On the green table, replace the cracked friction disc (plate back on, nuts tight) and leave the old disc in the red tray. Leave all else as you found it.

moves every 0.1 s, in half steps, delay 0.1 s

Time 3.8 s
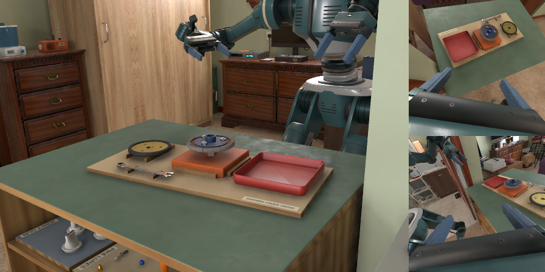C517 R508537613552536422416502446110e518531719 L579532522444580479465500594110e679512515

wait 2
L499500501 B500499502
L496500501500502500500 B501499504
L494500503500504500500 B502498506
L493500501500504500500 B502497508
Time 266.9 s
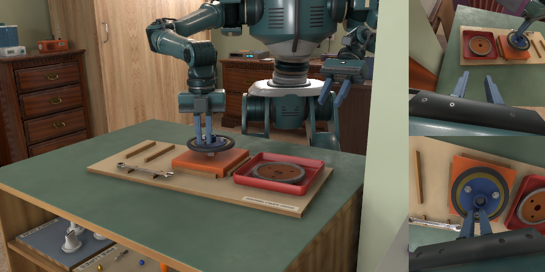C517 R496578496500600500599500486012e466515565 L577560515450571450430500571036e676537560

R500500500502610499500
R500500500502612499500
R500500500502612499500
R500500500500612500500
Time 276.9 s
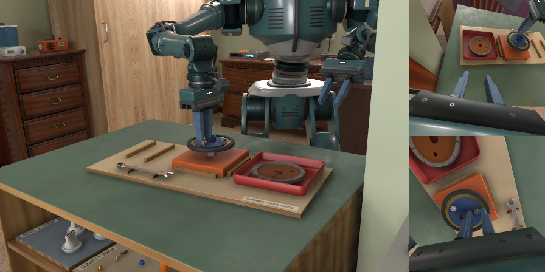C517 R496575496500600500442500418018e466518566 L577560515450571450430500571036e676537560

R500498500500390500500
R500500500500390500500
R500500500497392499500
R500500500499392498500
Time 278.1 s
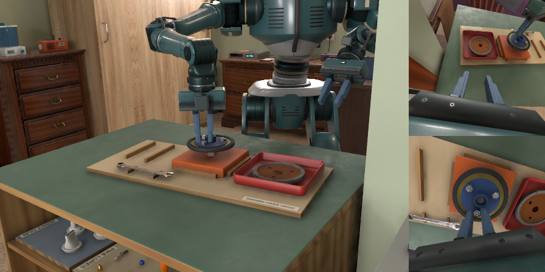C517 R496577497500600500600500499018e466514565 L577560515450571450430500571036e676537560

hold
hold
R500500500500500500489
hold
hold
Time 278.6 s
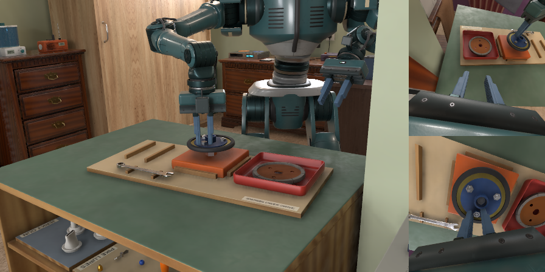C517 R496578496500600500600500500016e466515565 L577560515450571450430500571036e676537560

hold
R500500500500526500500
R500500500500570500500
R500500500502600499500
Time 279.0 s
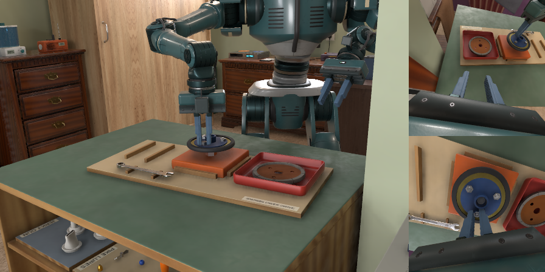C517 R496578496500600500600500493012e466515565 L577560515450571450430500571036e676537560

R500500500502610499500
R500500500500612500500
R500500500500612500500
R500500500500612500500
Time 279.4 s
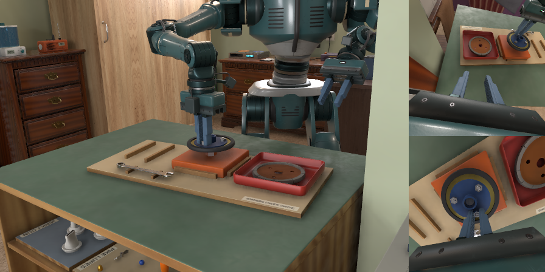C517 R496578496500600500565500424012e466516565 L577560515450571450430500571036e676537560

R500500500500612500500
R500500500502614499500
R500500500502614499500
R500500500500614500500
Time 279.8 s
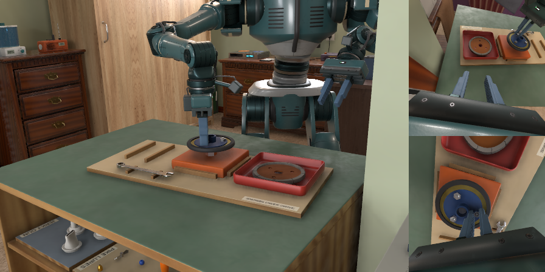C517 R496578496500600500488500401012e467518566 L577560515450571450430500571036e676537560

R500502500500612500500
R500502500502612499500
R500502500502612499500
R500502500503612501500
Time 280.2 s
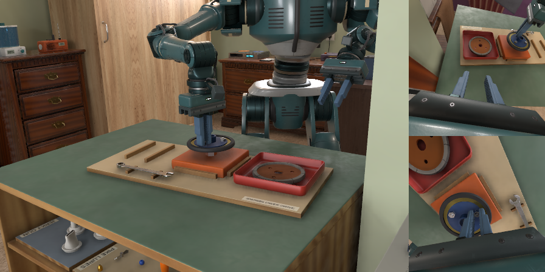C517 R496578496500600500418500443012e467520566 L577560515450571450430500571036e676537560

R500502500501612502500
R500502500501612502500e505516504
R500502500500612500500
R500502500500612500500
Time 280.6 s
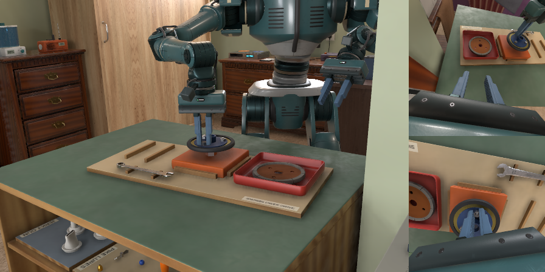C517 R496578496500600500403500523012e468522566 L577560515450571450430500571036e676537560

R500502500502612499500
R500502500502586499500
R498502501500542500500
R498502501500512500500
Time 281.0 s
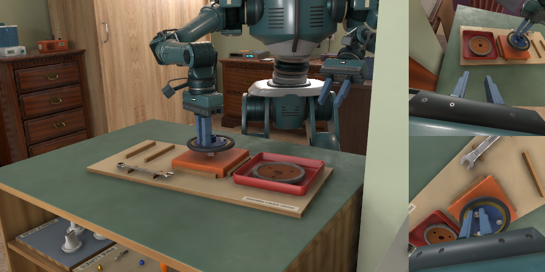C517 R496578496500600500446500584012e469524567 L577560515450571450430500571036e676537560

hold
hold
R500502500500500500510
R500502500500500500506
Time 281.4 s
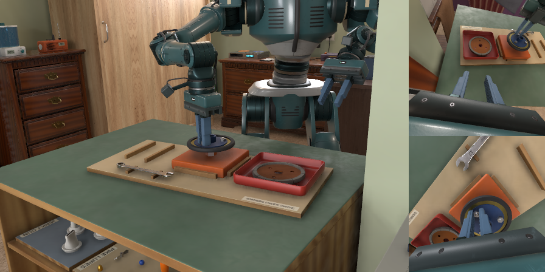C517 R496578496500600500451500587012e469524567 L577560515450571450430500571036e676537560

R500500500
hold
R500490500500494500500
R500478500500488500500
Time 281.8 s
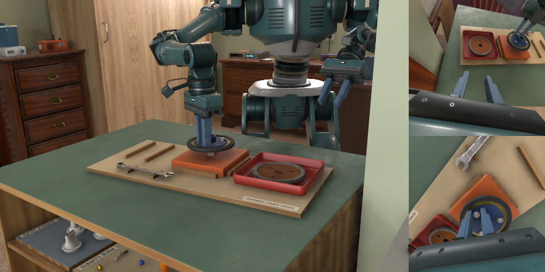C517 R496579496500600500451500587018e469525567 L577560515450571450430500571036e676537560

R500476500500464500500
R500486500500426500500
R500496500500400500500
R502500499500392500500
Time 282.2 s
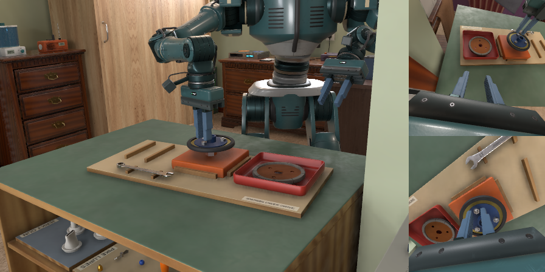C517 R496575496500600500427500569018e468522566 L577560515450571450430500571036e676537560

R502500499500392500500
R500500500497392499500
R500500500497392499500
R500500500500392500500
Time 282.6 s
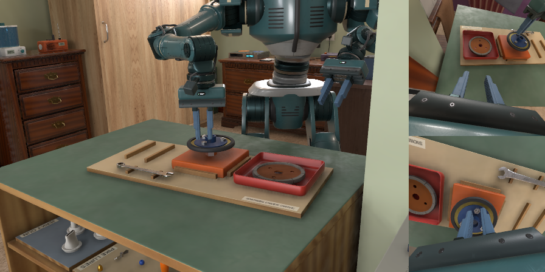C517 R496575496500600500400500495018e467520566 L577560515450571450430500571036e676537560

R500500500500392500500
R500500500500392500500
R500498500500392500500
R500500500499392498500
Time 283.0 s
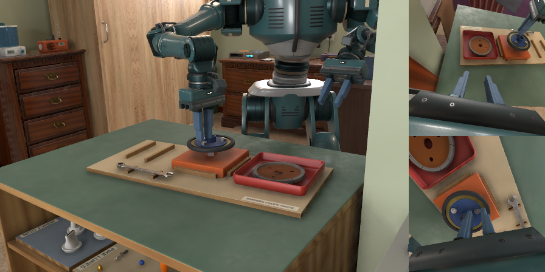C517 R496575496500600500435500424018e467518566 L577560515450571450430500571036e676537560

R500500500499390498500
R500500500498390501500
R500500500498392501500
R500500500500392500500
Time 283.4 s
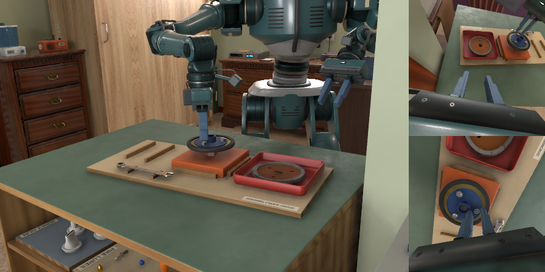C517 R496575496500600500511500401018e466516566 L577560515450571450430500571036e676537560

R500500500500392500500
R502500499500392500500
R500498500500392500500
R500500500500392500500
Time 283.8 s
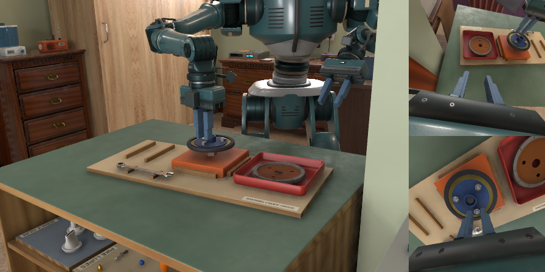C517 R496575496500600500579500439018e466515565 L577560515450571450430500571036e676537560

R500508500500412500500
R500522500500448500500
R500526500500476500500
hold
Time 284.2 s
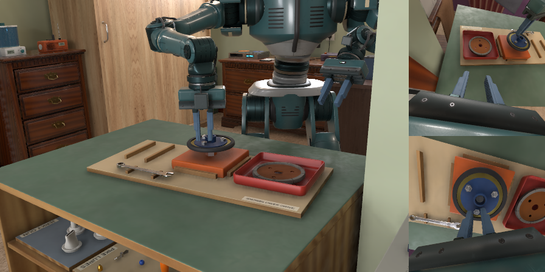C517 R496577496500600500600500496018e466515565 L577560515450571450430500571036e676537560

hold
hold
R500500500500500500489
hold
hold
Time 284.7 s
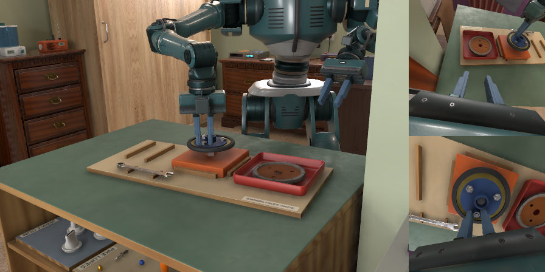C517 R496579496500600500600500500018e466516565 L577560515450571450430500571036e676537560

hold
R500500500500526500500
R500500500500570500500
R500500500500602500500
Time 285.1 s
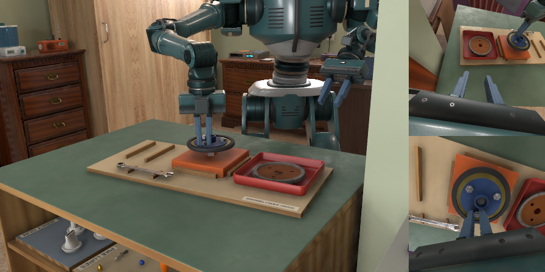C517 R496579496500600500600500493012e466516565 L577560515450571450430500571036e676537560

R500500500500612500500
R500500500500612500500
R500500500500612500500
R500500500500612500500
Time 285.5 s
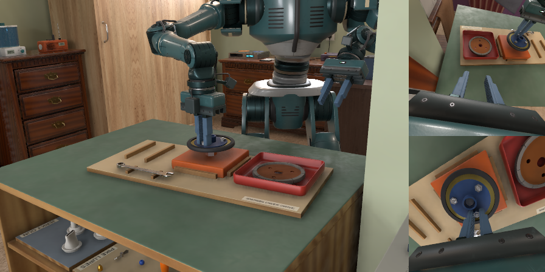C517 R496579496500600500565500424012e467517565 L577560515450571450430500571036e676537560

R500500500502612499500
R500500500502612499500
R500500500500612500500
R500500500500614500500
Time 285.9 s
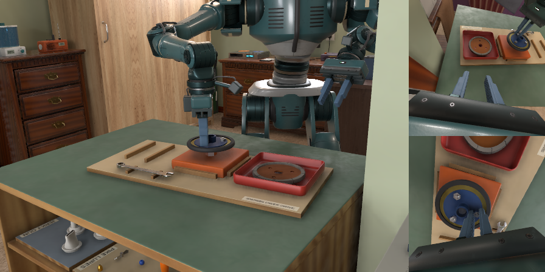C517 R496579496500600500488500401012e467518566 L577560515450571450430500571036e676537560

R500500500500612500500
R500500500500612500500
R500500500502612499500
R500500500503614501500
